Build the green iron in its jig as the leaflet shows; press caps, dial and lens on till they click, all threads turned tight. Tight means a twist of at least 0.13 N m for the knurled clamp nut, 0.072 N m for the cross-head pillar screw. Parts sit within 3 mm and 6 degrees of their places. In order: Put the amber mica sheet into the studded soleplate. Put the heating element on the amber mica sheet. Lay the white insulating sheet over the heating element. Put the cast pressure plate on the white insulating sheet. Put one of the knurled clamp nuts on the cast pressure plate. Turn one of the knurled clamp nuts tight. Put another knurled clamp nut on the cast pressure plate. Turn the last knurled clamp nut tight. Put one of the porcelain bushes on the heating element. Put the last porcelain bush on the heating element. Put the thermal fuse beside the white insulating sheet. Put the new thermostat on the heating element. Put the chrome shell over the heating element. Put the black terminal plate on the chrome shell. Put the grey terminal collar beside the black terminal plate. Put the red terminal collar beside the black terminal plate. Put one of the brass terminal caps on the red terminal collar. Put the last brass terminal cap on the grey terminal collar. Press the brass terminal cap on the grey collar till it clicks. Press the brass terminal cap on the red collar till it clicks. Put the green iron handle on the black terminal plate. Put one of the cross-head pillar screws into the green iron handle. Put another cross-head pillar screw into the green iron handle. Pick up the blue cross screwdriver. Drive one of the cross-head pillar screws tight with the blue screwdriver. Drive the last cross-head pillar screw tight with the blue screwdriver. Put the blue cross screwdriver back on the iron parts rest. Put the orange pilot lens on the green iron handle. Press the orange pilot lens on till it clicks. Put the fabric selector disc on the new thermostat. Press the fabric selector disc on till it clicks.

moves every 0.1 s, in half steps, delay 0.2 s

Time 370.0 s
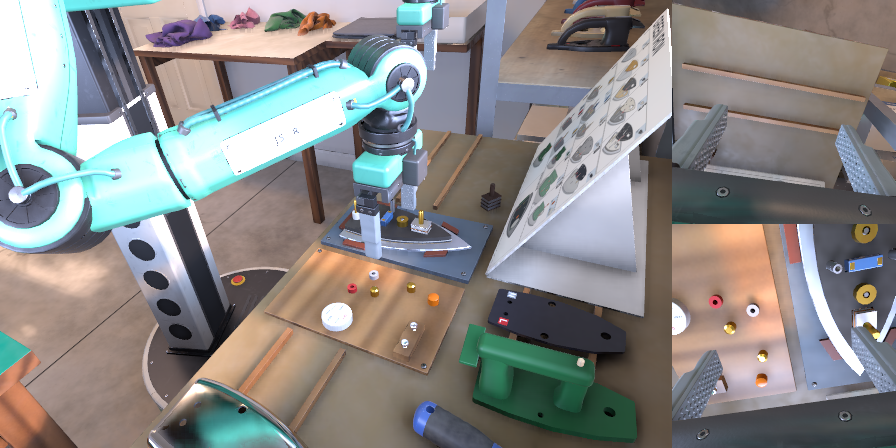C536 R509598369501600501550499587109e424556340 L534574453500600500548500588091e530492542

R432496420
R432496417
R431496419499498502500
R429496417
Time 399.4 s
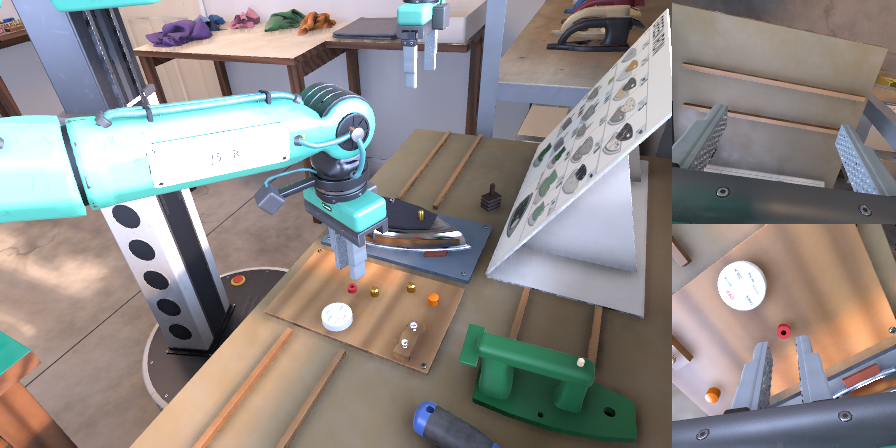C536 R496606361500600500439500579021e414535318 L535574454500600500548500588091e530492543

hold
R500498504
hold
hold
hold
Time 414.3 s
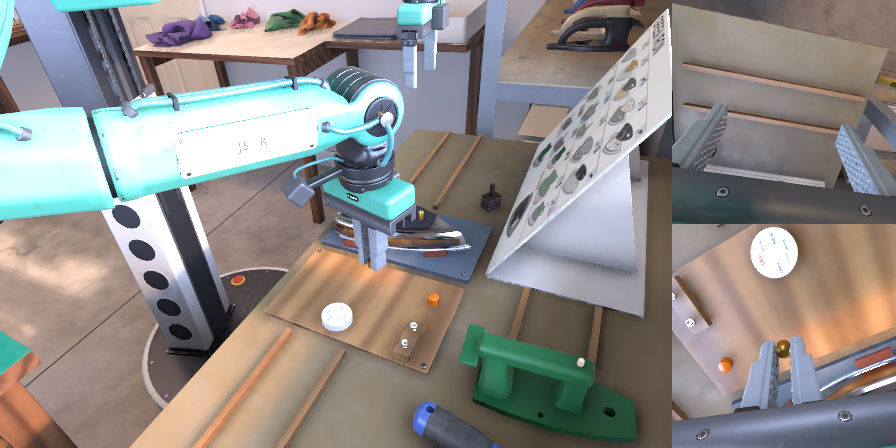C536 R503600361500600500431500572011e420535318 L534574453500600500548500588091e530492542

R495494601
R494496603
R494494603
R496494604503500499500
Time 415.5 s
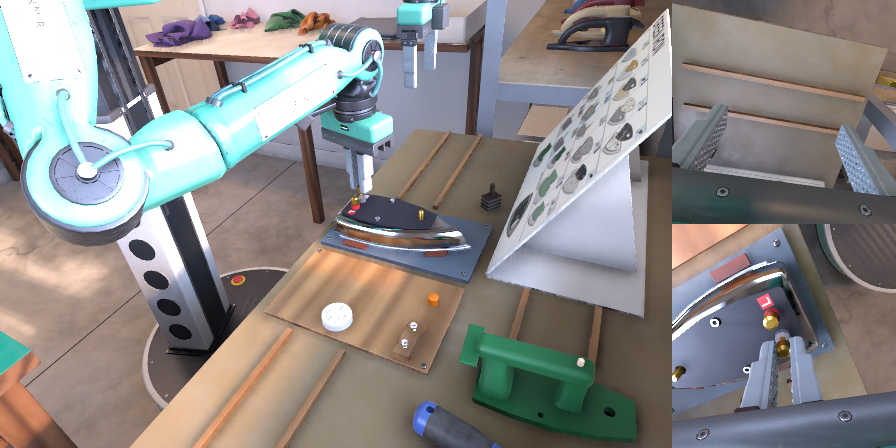C536 R502600404500600501431499572011e435554339 L535574454500600500548500588091e530492542

R497504501
R498508499
R498512499
R499510502
R499506502
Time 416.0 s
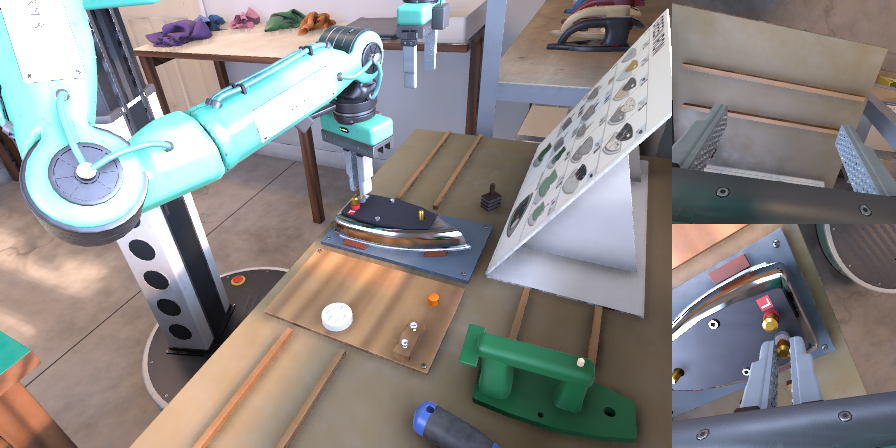C536 R502601404500600501431499572011e435554339 L535574454500600500548500588091e530492542

hold
hold
hold
hold
hold
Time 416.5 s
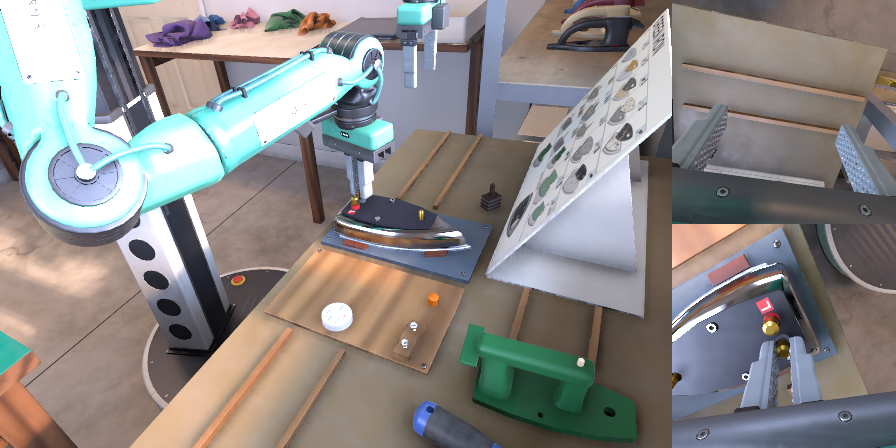C536 R502603404500600501431499572011e434554339 L535574454500600500548500588091e530492542

R497500501
hold
hold
R499500502500500500510
R499500502500500500509
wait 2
R497492501500504500500
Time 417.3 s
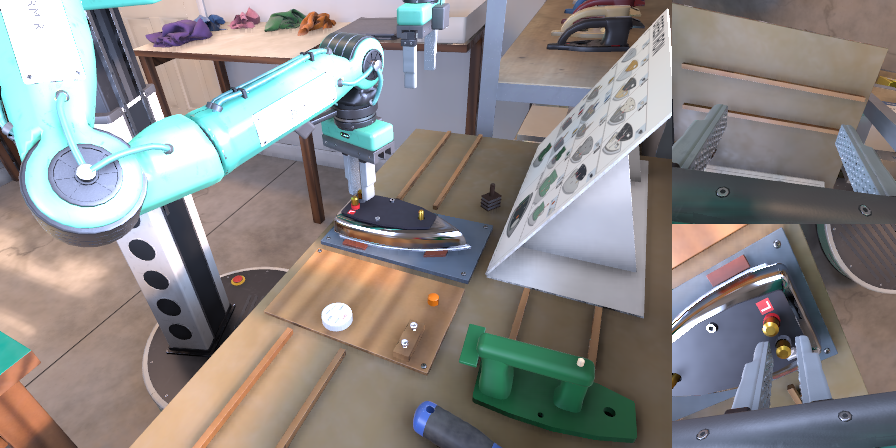C536 R502603404500600501431499572020e434554339 L535574454500600500548500588091e530492542

R498480499500514500500
R500476500498534499500
R500484500498560499500
R499496502500576500500
R497500501500582500500
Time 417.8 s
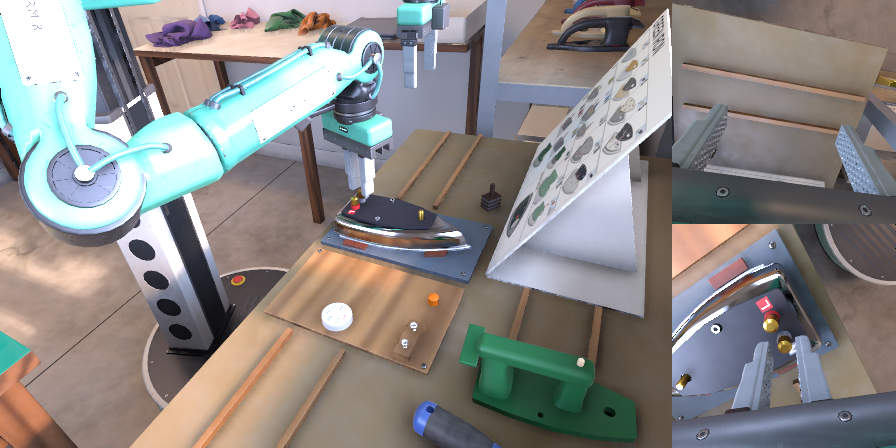C536 R502600404500600501440500580020e434555340 L535574454500600500548500588091e530492542

R497498501497584501500
R497498501497584501500
R497498501500584500500
R497498501500582500500
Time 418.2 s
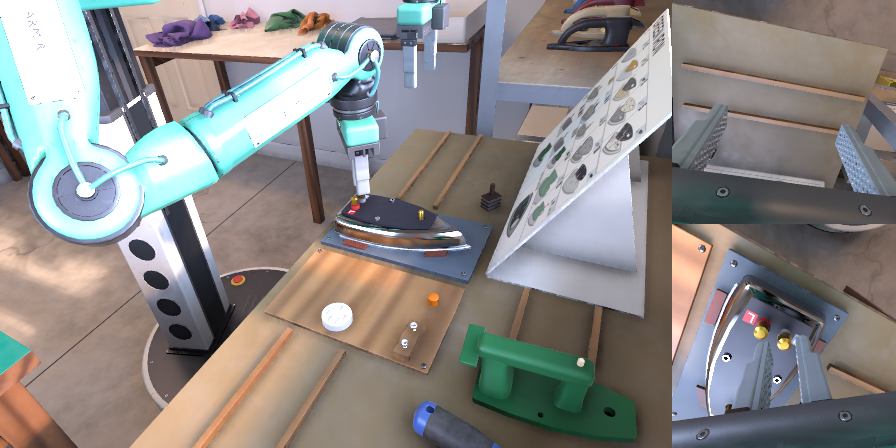C536 R502600403500600500493500600020e429561348 L535574454500600500548500588091e530492542

R497498501500564500500
R497500501500532500500
R498500499498508499500
hold
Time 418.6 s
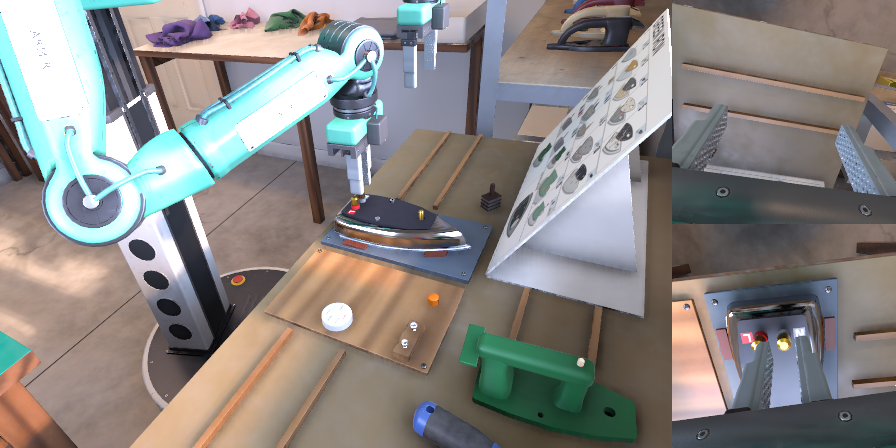C536 R502600403500600500548500588020e424567357 L535574454500600500548500588091e530492542

hold
R499498502500498500480
hold
R499498502500500500500
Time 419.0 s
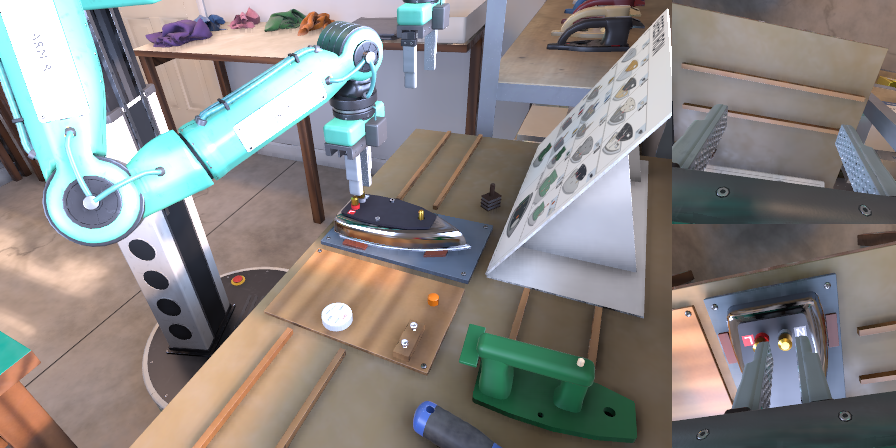C536 R502600403500600500551500586020e423568358 L535574454500600500548500588091e530492542

hold
R497500501
R499506502
R499508502
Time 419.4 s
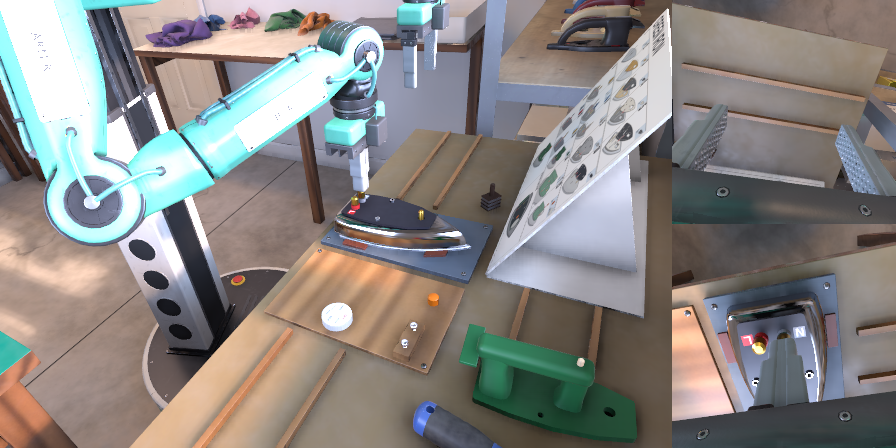C536 R502600403500600500551500586000e424568358 L535574454500600500548500588091e530492542

hold
hold
R499510502
R497518501
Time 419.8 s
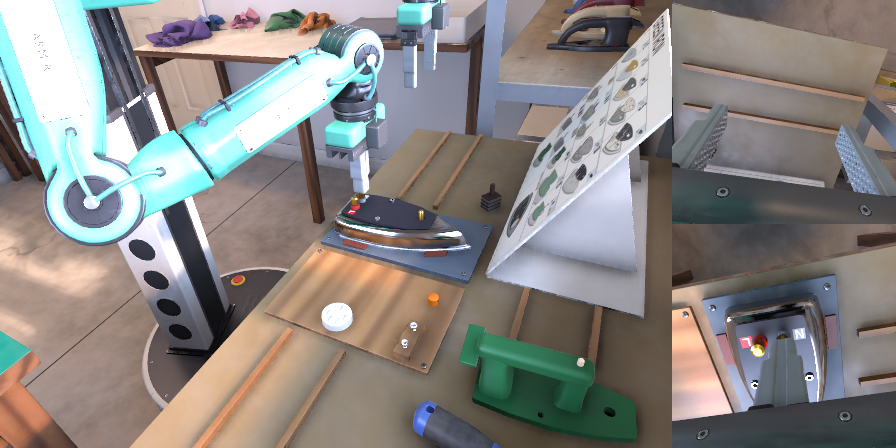C536 R502601403500600500550500586000e423568358 L535574454500600500548500588091e530492542

R497526501
R497532501
hold
hold
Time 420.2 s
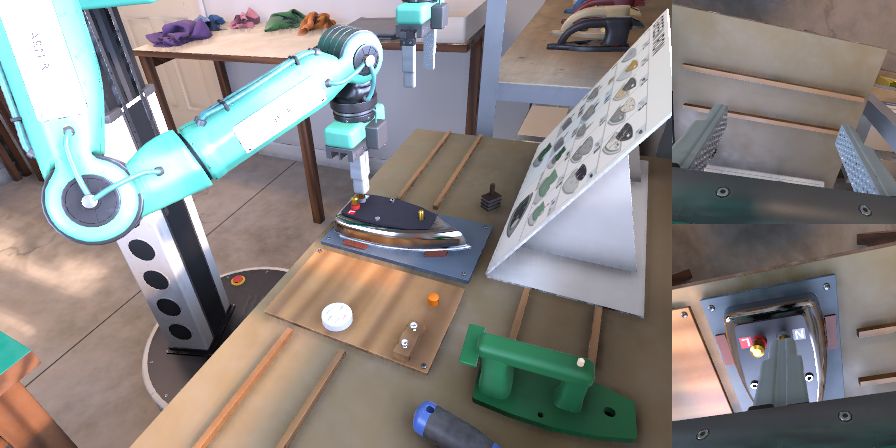C536 R502601403501600500551500586000e423567358 L534574454500600500548500588091e530492542

R497520501
R497512501
R497506501
R497502501
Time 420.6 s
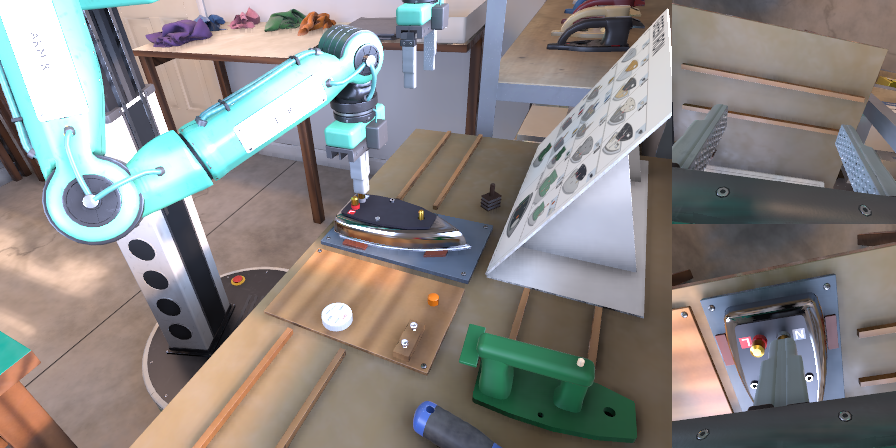C536 R502601403500600500550500586000e424568358 L534574454500600500548500588091e530493542

R497500501
hold
hold
R492492490
R487486480
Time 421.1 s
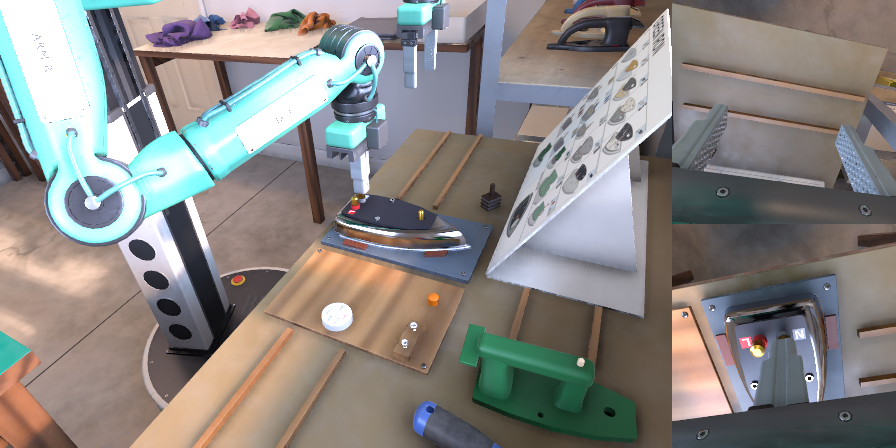C536 R502601403500600500550500586000e423568358 L535574454500600500548500588091e530492542

R484490476
R487498480
R490506489
R497508498
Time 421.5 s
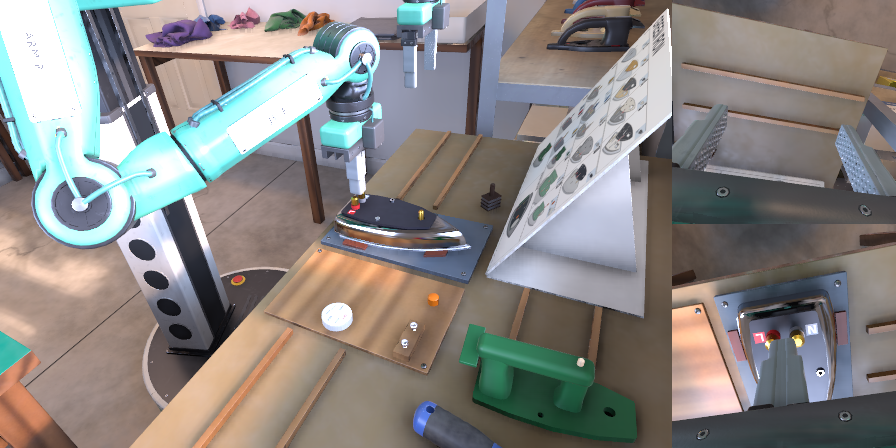C536 R500599400500600500550500586000e421567355 L535574454500600500548500588091e530492542

R497506501 L499500502
hold
hold
hold
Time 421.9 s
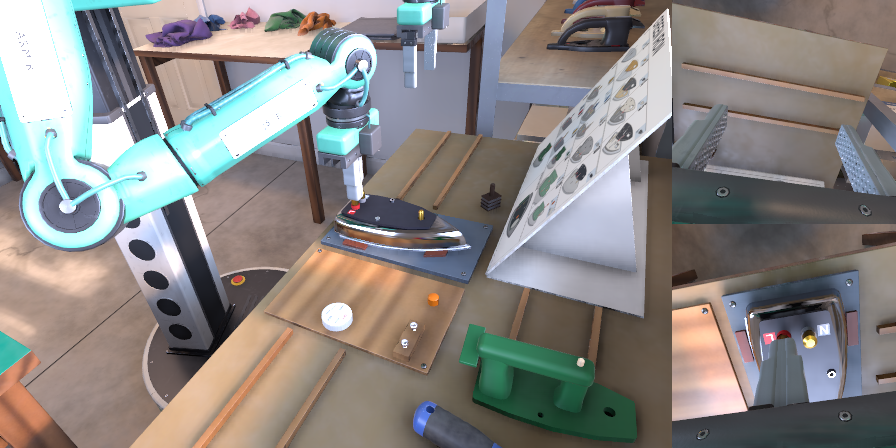C536 R499601399500600500550500586000e420566354 L535574454500600500548500588091e530492542

R497510501
R497518501
R497524501
R497530501
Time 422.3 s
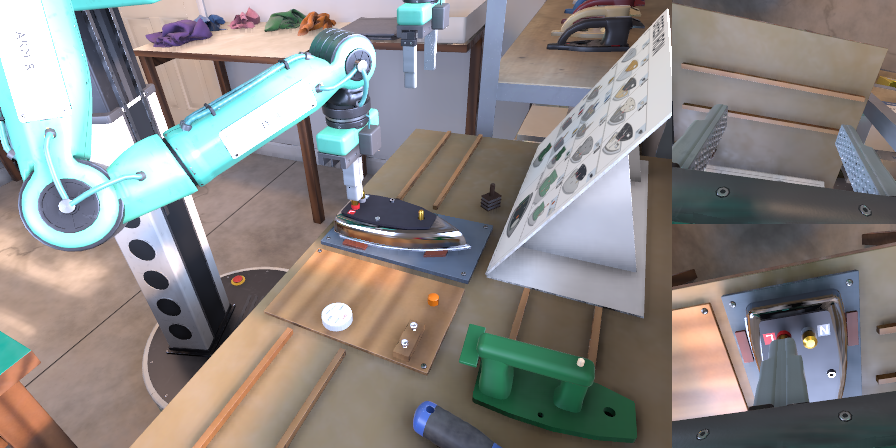C536 R499601399500600500551500586000e419566354 L534574454500600500548500588091e530492542

hold
hold
R497520501
R497512501
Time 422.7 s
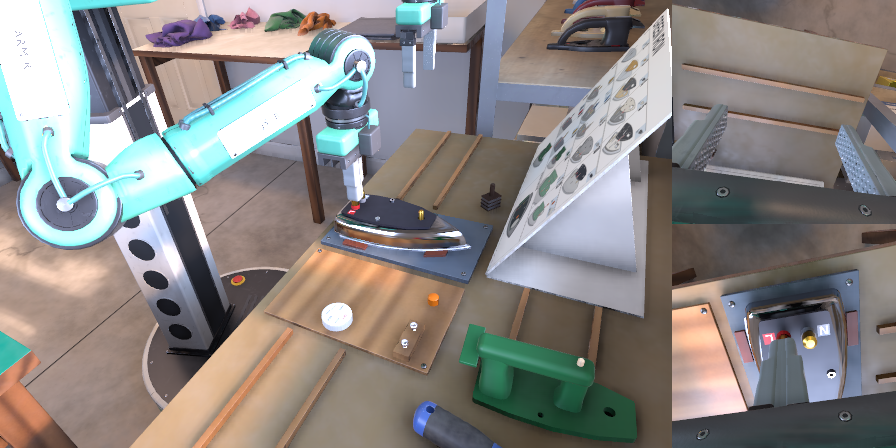C536 R499601399501600500550500586000e419566354 L534574454500600500548500588091e530492542

R497506501
R497502501
R497500501
hold
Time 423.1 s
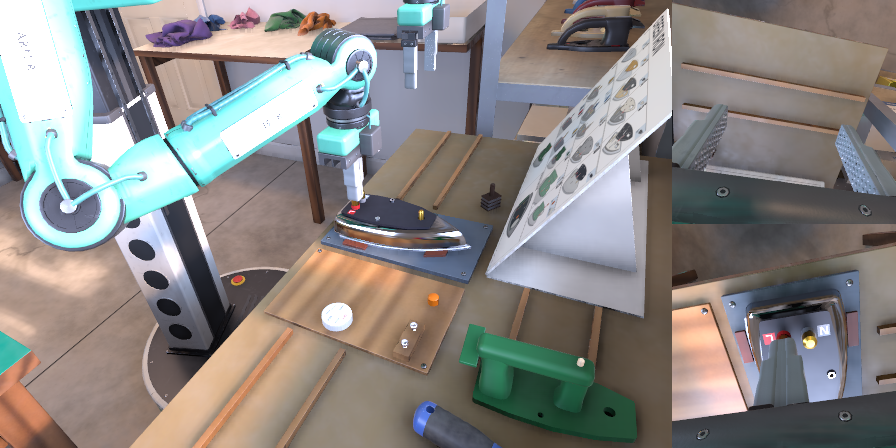C536 R499601399500600500550500586000e420567355 L535575454500600500548500588091e530493542

hold
R503474492500500500538
R510452480500498500500e527478468
R528458452e536462442
R543478421500498500500e532460442
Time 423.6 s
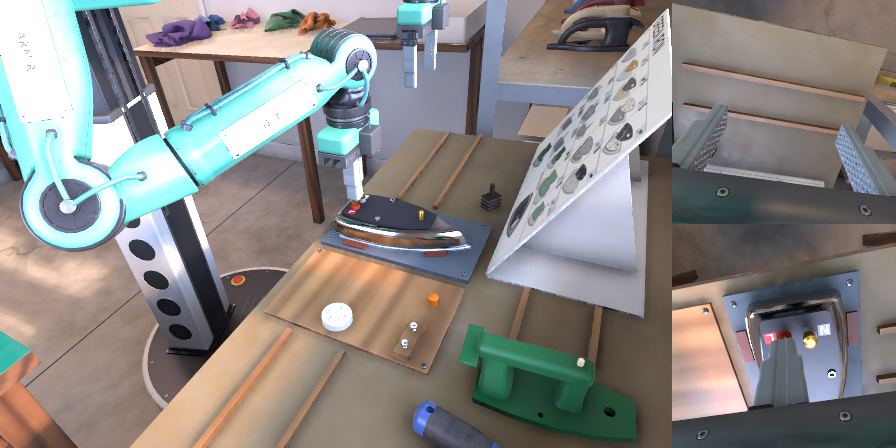C536 R499599398500600500550500586000e420566354 L535574454500600500548500588091e530492542

R550490409500496500500e524466454
R553492405500496500500
R551492407500496500500
R550490409500496500500
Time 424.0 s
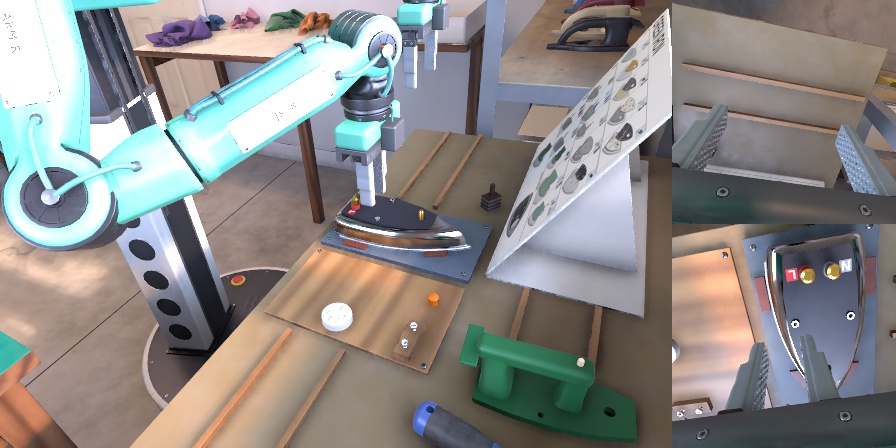C536 R507593384500600500549500587038e426559343 L535574454500600500548500588091e530492542

R552490410498496499500
R551490412498496499500
R550490409498496499500
R550490409500496500500
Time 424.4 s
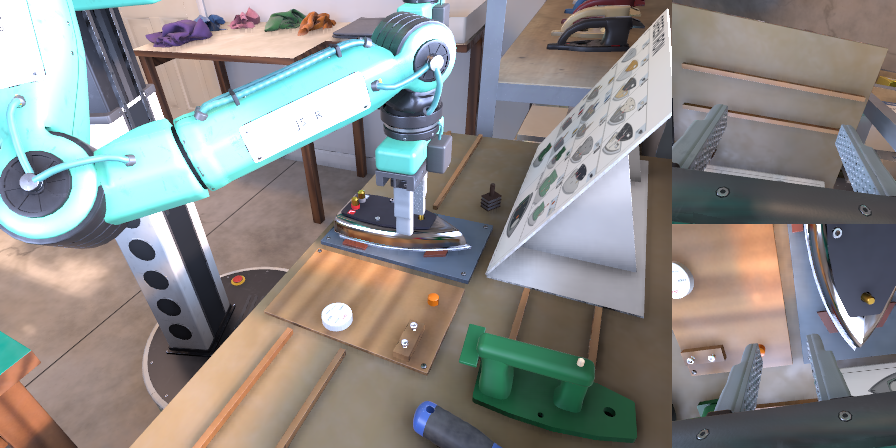C536 R519592364499600500546500589038e431552337 L535574454500600500548500588091e530492542

R550490409498496499500
R550490409498496499500
R550490409498496499500
R550490409
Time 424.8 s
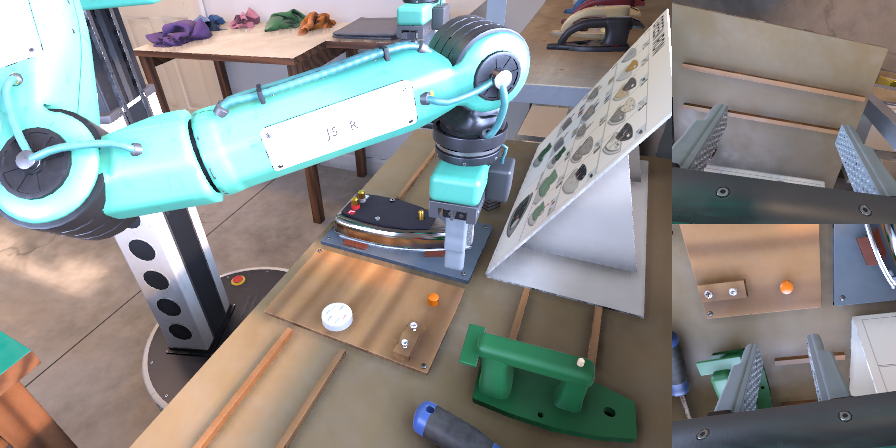C536 R530590345499600500543500590038e438546332 L535574453500600500548500588091e530492542

R551490412498496499500
R549492415
R532514442498496499500
R514534474
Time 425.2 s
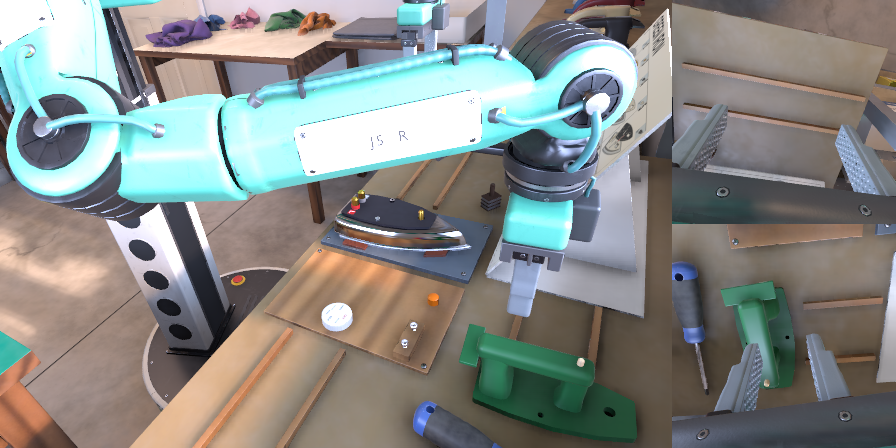C536 R541589325499600500541500591038e448540331 L535574453500600500548500588091e530492543

R502530494
hold
hold
R498498503
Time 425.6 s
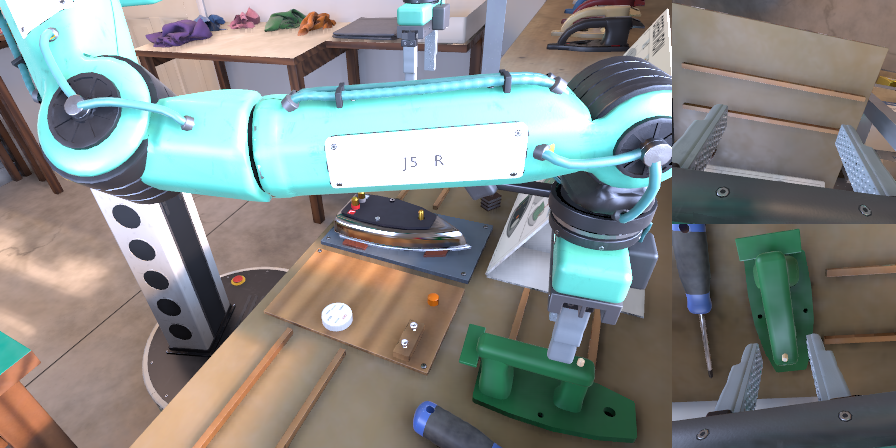C536 R546594317500600500539500592038e453538332 L535574453500600500548500588091e530492543

hold
hold
hold
R498496506
hold
